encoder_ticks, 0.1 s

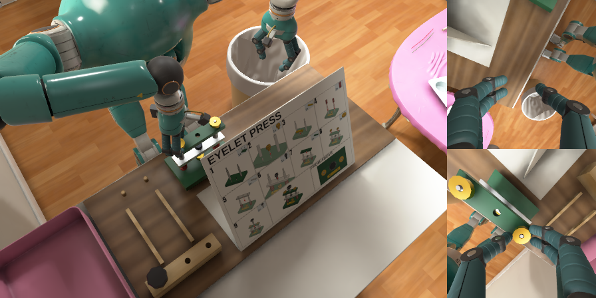R joints 149 66 -98 120 117 -78 125, 414 -104 172, 1 0 -100, 69 -72 0, 28, tips 0 -24 146, 12 21 146, -12 22 147. L joints 142 92 -83 129 -60 94 -90, 374 232 214, 0 0 -100, -93 -37 0, 46, tips 0 32 145, 12 -31 146, -12 -31 146. Torso joints 343. Base. Camera 835 -287 900, -40 31 -86, 60 80 1
3741,2800,934,3412,3378,1157,3466,28,0,-24,146,12,21,146,-12,22,147,3664,3098,1103,3518,1362,3123,1023,46,0,32,145,12,-31,146,-12,-31,146,343,0,0,2048

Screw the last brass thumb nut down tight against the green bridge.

3710,2805,975,3413,3367,1134,3152,35,0,-27,146,12,26,146,-12,25,147,3666,3098,1104,3518,1363,3124,1023,46,0,31,145,12,-31,146,-12,-31,146,342,0,0,2048
